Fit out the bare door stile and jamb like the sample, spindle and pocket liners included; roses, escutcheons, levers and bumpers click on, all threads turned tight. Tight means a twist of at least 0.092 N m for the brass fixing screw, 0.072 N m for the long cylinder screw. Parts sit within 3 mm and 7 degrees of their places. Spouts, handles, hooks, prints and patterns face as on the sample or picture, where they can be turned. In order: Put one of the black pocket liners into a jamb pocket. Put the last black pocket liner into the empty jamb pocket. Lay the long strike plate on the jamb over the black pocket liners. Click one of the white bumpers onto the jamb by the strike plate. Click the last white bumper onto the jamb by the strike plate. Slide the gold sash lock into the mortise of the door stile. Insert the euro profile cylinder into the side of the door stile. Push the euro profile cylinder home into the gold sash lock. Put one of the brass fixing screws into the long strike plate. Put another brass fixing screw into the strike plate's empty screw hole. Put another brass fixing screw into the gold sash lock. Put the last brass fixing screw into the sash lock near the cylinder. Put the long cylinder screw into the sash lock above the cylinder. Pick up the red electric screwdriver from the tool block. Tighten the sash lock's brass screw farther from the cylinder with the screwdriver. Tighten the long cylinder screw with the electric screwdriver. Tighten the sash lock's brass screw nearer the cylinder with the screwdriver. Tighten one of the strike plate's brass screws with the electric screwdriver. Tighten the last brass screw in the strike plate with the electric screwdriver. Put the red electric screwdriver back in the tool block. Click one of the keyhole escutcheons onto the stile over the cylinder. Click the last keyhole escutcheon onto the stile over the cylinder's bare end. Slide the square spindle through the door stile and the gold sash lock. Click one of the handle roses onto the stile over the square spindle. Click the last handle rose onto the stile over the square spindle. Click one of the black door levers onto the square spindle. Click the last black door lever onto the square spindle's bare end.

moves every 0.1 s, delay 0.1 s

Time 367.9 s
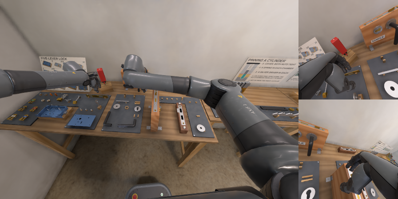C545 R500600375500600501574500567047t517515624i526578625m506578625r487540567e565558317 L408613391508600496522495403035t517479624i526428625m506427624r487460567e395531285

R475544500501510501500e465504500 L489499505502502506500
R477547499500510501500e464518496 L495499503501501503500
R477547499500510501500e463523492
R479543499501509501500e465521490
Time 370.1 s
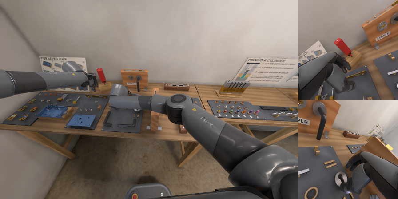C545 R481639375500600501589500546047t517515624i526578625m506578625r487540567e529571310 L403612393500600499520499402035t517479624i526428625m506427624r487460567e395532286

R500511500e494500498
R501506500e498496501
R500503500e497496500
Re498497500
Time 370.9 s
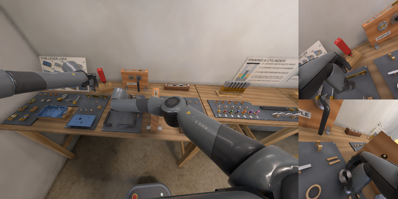C545 R481646375500600500589500546047t517515624i526578625m506578625r487540567e526571308 L403612393501600499520499402035t517479624i526428625m506427624r487460567e395532286

Rt500505500i500495500m500495500
Rt500505500i500495500m500495500
Rt500505500i499494500m500495500
Rt500504500i499494500m500495500
Rt500504500i499494500m500495500
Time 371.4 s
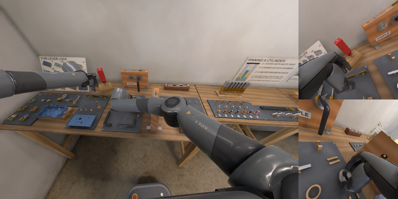C545 R481646375500600500589500546037t517520624i526573625m506573625r487540567e526571308 L403612393501600499520499402035t517479624i526428625m506427624r487460567e395532286

Rt500505500i499494500m500500499
Rt500505500i499494500m500501500
Rt500501500i499493500
Rt500502499i500497499m500499500
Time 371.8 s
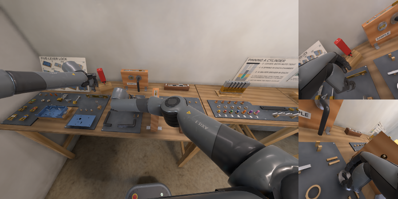C545 R481645375500600500589500546030t517522624i525568625m506571625r487540567e526571308 L403612393500600499520499402035t517479624i526428625m506427624r487460567e395532286

Rt501508498i500494498m500496499r500500499
Rt501515497i499493497m500494498r500500497
Rt502519496i499490497m500493498
Rr500500497
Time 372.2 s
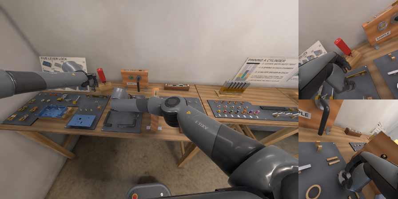C545 R481645375500600500589500546030t516522624i525566625m506570624r487540566e526571308 L403612393501600499520499402035t517479624i526428625m506427624r487460567e395532286

Rr500500497
Rr500500497
Rr500500497
hold
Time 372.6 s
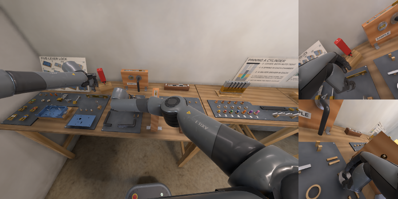C545 R481645375500600500589500546030t515522624i525566625m506570624r487540561e526571308 L403612393501600499520499402035t517479624i526428625m506427624r487460567e395532286

Rr500500497
hold
hold
R500495500r500501498
R500489500
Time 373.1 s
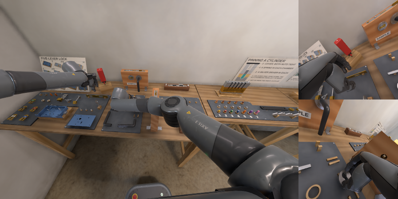C545 R481645375500600500589500546030t515522624i525566625m506570624r487540558e526571308 L403612393501600499520499402035t517479624i526428625m506427624r487460567e395532286

R500484500
R501482500r500502499
R503473499500500502500e517483512
R505463498500500505500e529478516
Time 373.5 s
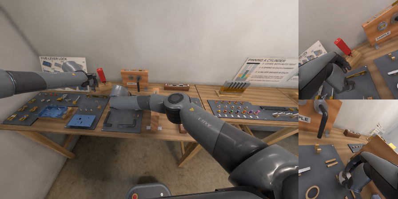C545 R480640375500600500589500546030t515522624i525566625m506571625r487542557e528568310 L403612393501600499520499402035t517479624i526428625m506427624r487460567e395532286

R509454497500500508500e539475517
R512449496500500511500e544474515
R513446496500500512500
R513446495500500512500
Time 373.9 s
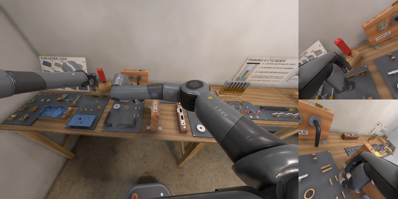C545 R483624374491600501588507546030t515522624i525566625m506571625r486543556e544558317 L403612393501600499520499402035t517479624i526428625m506427624r487460567e395532286

R515448493500501514500
R518452492500501516500e548487498
R524462491500500518500e553493494
R528474489501500519500e556499489
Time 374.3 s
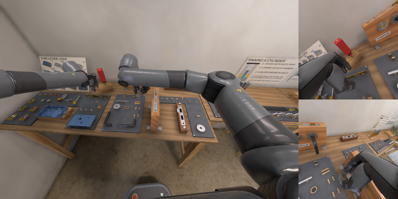C545 R489600371469595502585527546030t515522624i525566625m506571625r486543556e563551318 L403613393501600499520499402035t517479624i526428625m506427624r487460567e396532286

R530488487500500519500e557508483
R530495487500500519500e555510478
R531501487500500519500e556512471
R531501487501500519500
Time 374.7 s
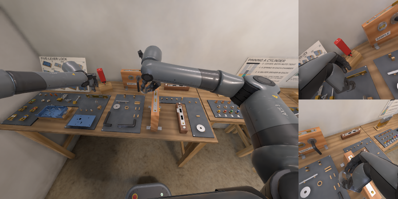C545 R500592366444583504574548546030t515522624i525566625m506571625r486543556e587553311 L403612393501600499520499402035t517479624i526428625m506427624r487460567e395532286

R530502487501500519500
R530502486501500519500
R530502486500500519500
R530503487500500519500
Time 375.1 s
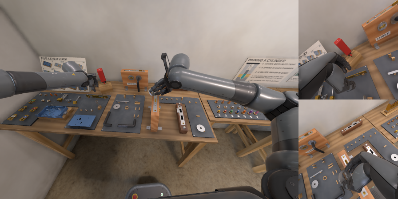C545 R512592360423564505558566547030t515522624i525566625m506571625r486543556e608557295 L403613393501600499520499402035t517479624i526428625m506427624r487460567e395532286

R529508488501500519500
R527515488501500519500e525487456
R524525489501500519500
R522534490501500519500
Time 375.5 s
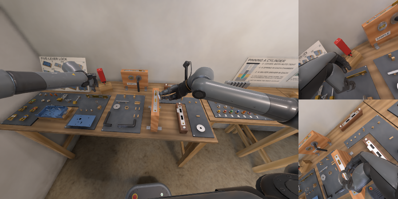C545 R522594355410543506540578548030t515522624i525566625m506571625r486543556e622554275 L403612393501600499520499402035t517479624i526428625m506427624r487460567e395532286

R519544492501501519500
R516550494501501518500
R509548495501500515500
R501540496501500512500
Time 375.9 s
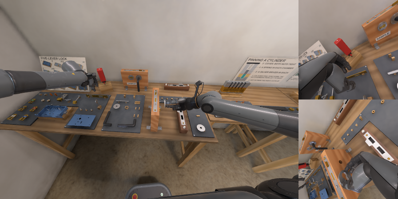C545 R531611351401513507515586549030t515522624i525566625m506571625r486543556e626557265 L403612393501600499520499402035t517479624i526428625m506427624r487460567e395532286

R493525498500500508500
R489510499
R491501500
R495500500
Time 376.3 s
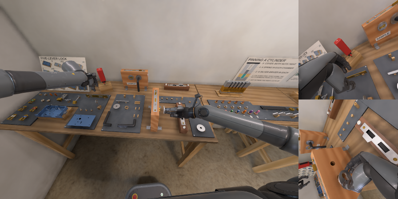C545 R530622350400500507504587549030t515522624i525566625m506571625r486543556e624568264 L403612393500600499520499402035t517479624i526428625m506427624r487460567e395532286

R498500500
hold
hold
hold
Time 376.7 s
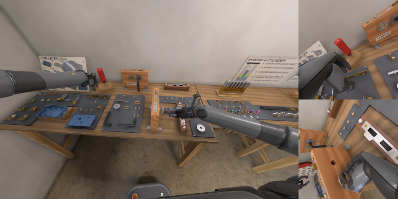C545 R528623350400501507504587549030t515522624i525566625m506571625r486543556e624568265 L403612393500600499520499402035t517479624i526428625m506427624r487460567e395532286

hold
R497499501499499501500
R495499502498499501500
R495500502498499501500
R496500502498499501500
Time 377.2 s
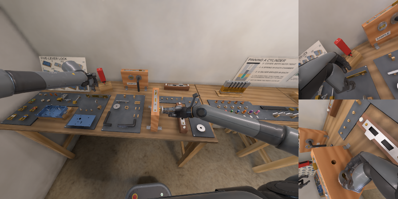C545 R527622350400500506503588548030t515522624i525566625m506571625r486543556e624569266 L403612393500600499520499402035t517479624i526428625m506427624r487460567e395532286

R497500501498499501500
R498499501
hold
R500500500
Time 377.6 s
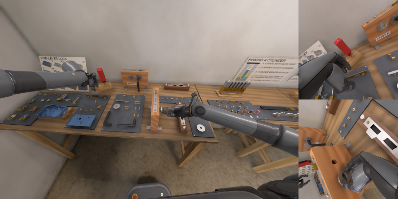C545 R526622351400499505501589546030t515522624i525566625m506571625r486543556e623571267 L403612393500600499520499402035t517479624i526428625m506427624r487460567e395532286

hold
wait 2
R499500500
R498500500
R498501500
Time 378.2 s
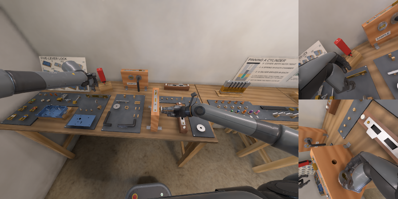C545 R526622351400499505501589546030t515522624i525566625m506571625r486543556e623571267 L403612393500600499520499402035t517479624i526428625m506427624r487460567e395532286

R498501499
R498500499
R498500500
R498500500
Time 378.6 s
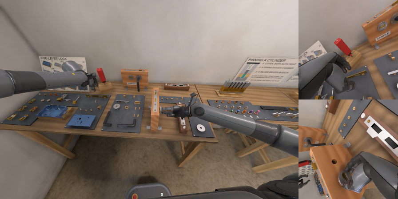C545 R525623351400499505501589546030t515522624i525566625m506571625r486543556e623571268 L403612393500600499520499402035t517479624i526428625m506427624r487460567e395532286

R498499500
R498499500
R498499500
hold
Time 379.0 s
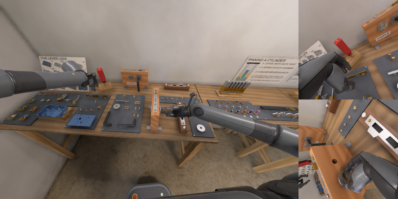C545 R524623351400499505501589546030t515522624i525566625m506571625r486543556e623571268 L403612393500600499520499402035t517479624i526428625m506427624r487460567e395532286

hold
R499500500
hold
hold
R498499500
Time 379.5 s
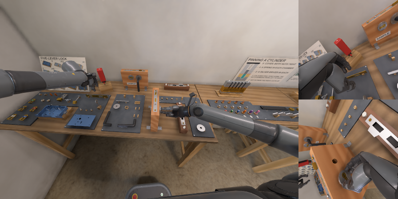C545 R524623351400499505501589546030t515523624i525566625m506571625r486543556e622571268 L403612393500600499520499402035t517479624i526428625m506427624r487460567e395532286

R495499500
R494499500
R492499500
R490499500
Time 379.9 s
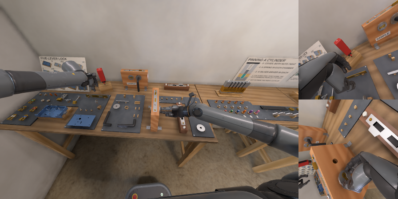C545 R523623351400499505502589546030t515522624i525566625m506571625r486543556e622571269 L403612393500600499520499402035t517479624i526428625m506427624r487460567e395532286

R489499500
R488499499500499501500 L496501500500500500500
R488499499
L495501499
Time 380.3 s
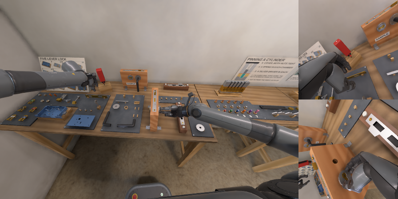C545 R522623352400499505501589546029t514522624i525566625m506570624r486543556e621572270 L403611393500600499520499402035t517479624i526428625m506427624r487460567e394532286

hold
R488498499
R487498499
R485498499
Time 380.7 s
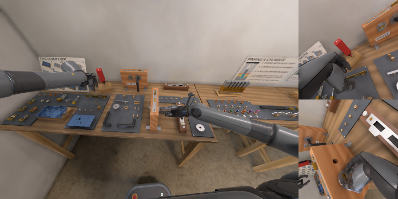C545 R521623352400499505501589546029t514522624i525566625m506570624r486543556e620572270 L402611393500600499520499402035t517479624i526428625m506427624r487460567e394532285

R484498499 L497502501
R483498499
R483498499
hold
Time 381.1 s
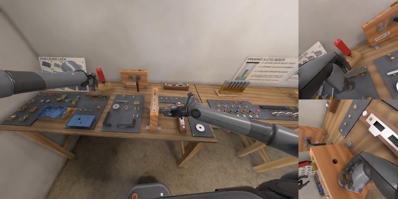C545 R521623352400499506502589546029t514521624i525564624m506569624r486543556e620572270 L402611393500600499520499402035t517479624i526428625m506427624r487460567e393532286

hold
hold
R492497498t504519496i500494499m500496499r500499501
R500497498t504511498i500501500m500500499r500498504 L495502500
R506498498t503502499i501506500m500503500r500498506
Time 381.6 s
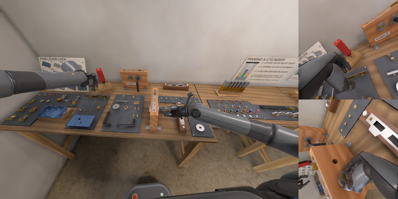C545 R521623352400499506501589546029t514521624i525565624m506569624r486543556e620572270 L402611393500600499520499402035t517479624i526428625m506427624r487460567e394532285

R511499498t503498499i501508500m500504500r500497507 L499500499
R515500498t502496500i501508500m500503500r500499507 L503499501
R516500499500500500500i500504500 L505499502
R511500500e503494496 L504500502
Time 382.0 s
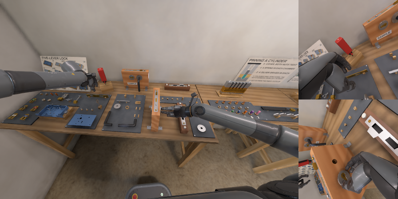C545 R527623351400499505501589546035t517521623i526573624m506573624r487540564e623571267 L403612393500600499520499402035t517479624i526428625m506427624r487460567e395532286

R505500499
hold
R499500500 L499500499
L499499499
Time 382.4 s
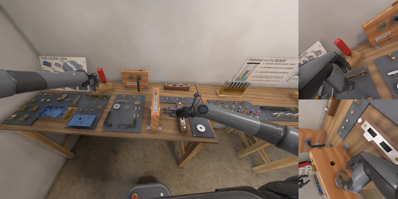C545 R530623351400499505501589546038t517519624i526574624m506574624r487540566e624570266 L404612394500600499520499402035t517479624i526428625m506427624r487460567e396532286

R499500500 L499499499
hold
L499500499
hold
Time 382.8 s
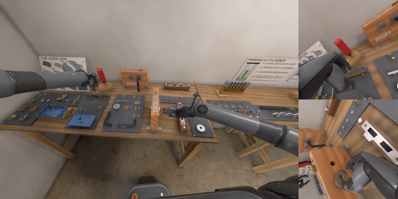C545 R529623351400499505501589546038t517519624i526574624m506574624r487540566e624570266 L403612394500600499520499402035t517479624i526428625m506427624r487460567e395532286

Lt500503500i501495501m500504498
Lt499513501i501484502m500516488
Lt500525501i503474501m500528468
Lt500529498i502474498m500523459
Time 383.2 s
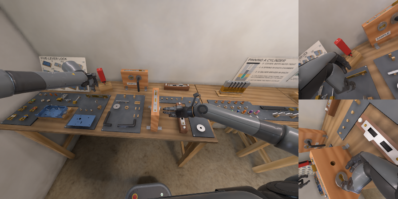C545 R529623351400499505501589546038t517519624i526574624m506574624r487540566e624570266 L403612393500600499520499402039t517483624i526422626m506433621r487460567e395532286

R500500500 Lt501522497i502483497m500512465
Lm500503484
Lt500504499m500501494
Lm500500497
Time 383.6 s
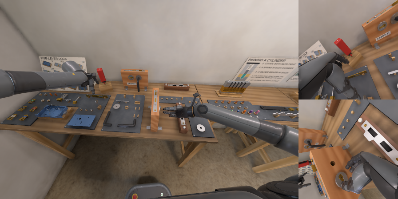C545 R529623351400499505501589546038t517519624i526574624m506574624r487540566e624570266 L403612393500600499520499402069t517511622i529396624m506456578r487460567e395532286

L501501500t500498501i500503501
L507504500t500492502i499509501
L514509500501500499500t500488502i499512501
L524516500t500489501i499512499
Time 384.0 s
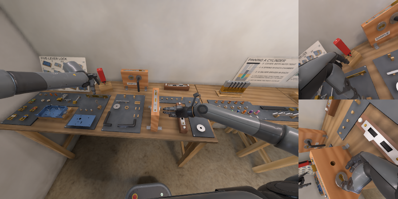C545 R529623351400499505501589546038t517519624i526574624m506574624r487540566e624570266 L405613393500600499520499402062t517508623i528402625m506456575r487460567e395532286

L532522500501500498500t500490498i499510494
L539526501502500498500t500490492i499512487
L543530500502500498500t500489487i499512485e511515514
L545531500502500497500t500489486i499510490
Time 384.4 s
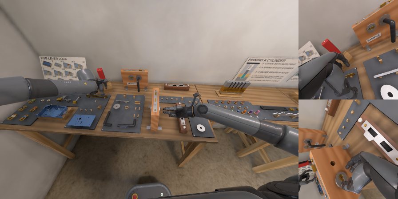C545 R529623351400499505501589546038t517519624i526574624m506574624r487540566e624570266 L419623394503600501520501402039t517493620i527418616m506456575r487460567e397536289

L545530500502499497500t500490490i499510495
L540527500502499497500t500489495i499510499
L534523500t500490498i499511499
L524516500501500499500t500489500i500505500
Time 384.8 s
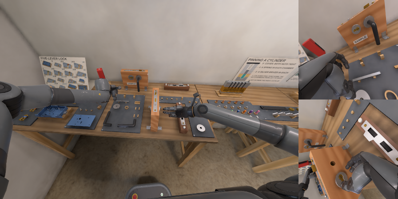C545 R529623351400499505501589546038t517519624i526574624m506574624r487540566e624570266 L437635394507600504522502402020t517480608i526431609m506456575r487460567e403545295

L516510500501500499500t500492500i500505500e507507506
L507505500t500498500i500501500
L503502500t500504499i500504499m500500498r500500499
Lt500504500i500501500m500500499
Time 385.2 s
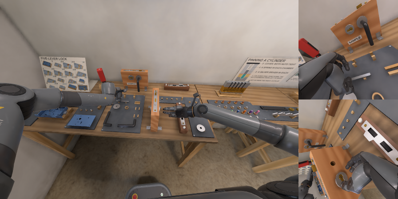C545 R529623351400499505501589546038t517519624i526574624m506574624r487540566e624570266 L443639394507600505522503402009t517472608i525437609m506456575r487460567e406549298

Lt500497500
Lt500496500m500500501
Lt500496500
Lt500498499i500503499m500500499
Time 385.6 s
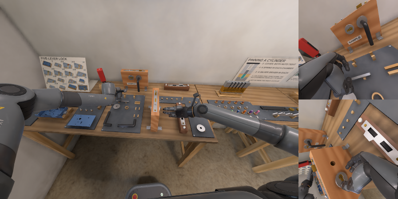C545 R529623351400499505501589546038t517519624i526574624m506574624r487540566e624570266 L444640394507600505522503402008t517471608i525438609m506456575r487460566e406549298

Lt500499500i500499500m500500501r500500501
Lt500499499i500502499m500500499r500499500
Lt500500501i500498501m500500501
L501501500
L501505500500499501500
L502510500499498503500
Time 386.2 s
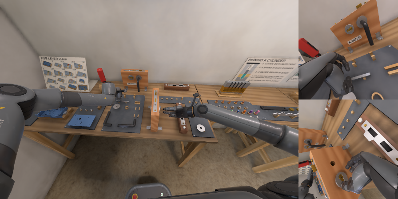C545 R529623351400499505501589546038t517519624i526574624m506574624r487540566e624570266 L444640394507600505522503402007t517470608i525437609m506456575r487459566e406550298

L503516500499497505500
L502520500499496505500
L501517500
L500511500500499501500
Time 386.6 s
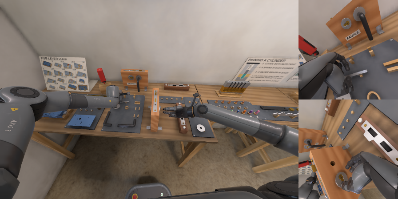C545 R529623351400499505501589546038t517519624i526574624m506574624r487540566e624570266 L444647394501600503526503403007t517470608i525437609m506456575r487459566e410554300

L500506500500500501500
L500503500
L500501500
hold
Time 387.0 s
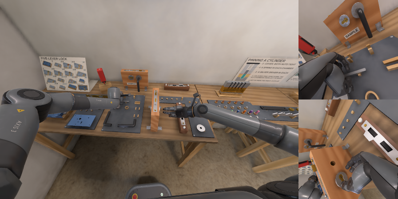C545 R529623351400499505501589546038t517519624i526574624m506574624r487540566e624570266 L444649394500600503526503403007t517470608i525437609m506456575r487459566e412556301

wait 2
L500501500
L500502500
L500502500
L500502500
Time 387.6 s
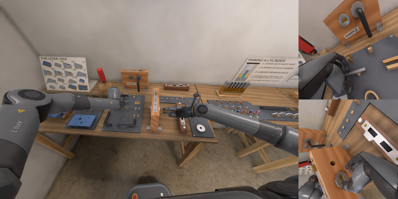C545 R529623351400499505501589546038t517519624i526574624m506574624r487540566e624570266 L445650394500600503526503403007t517470608i525437609m506456575r487459566e412557301

hold
hold
hold
Lt500495500i500505500
hold
